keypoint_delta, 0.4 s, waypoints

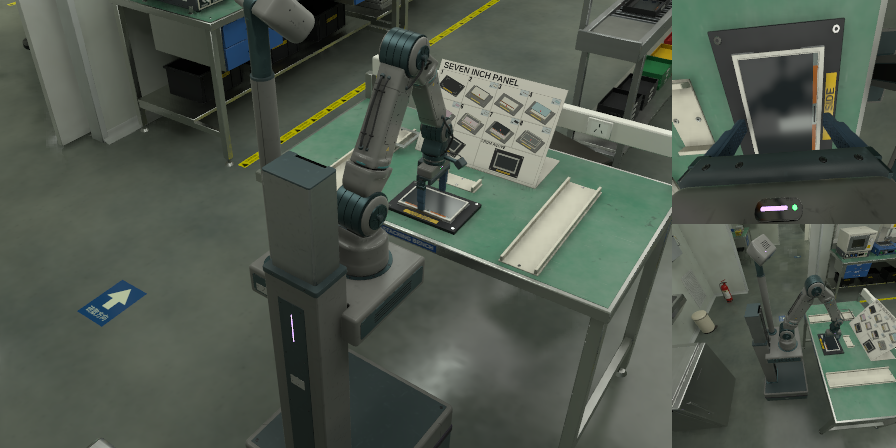R 241 1179 1712, -1 100 -1, -59 -1 -80, 110. Base. Camera 1218, -2 60 80, 100 3 0

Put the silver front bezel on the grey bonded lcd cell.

R500462500 B500500500
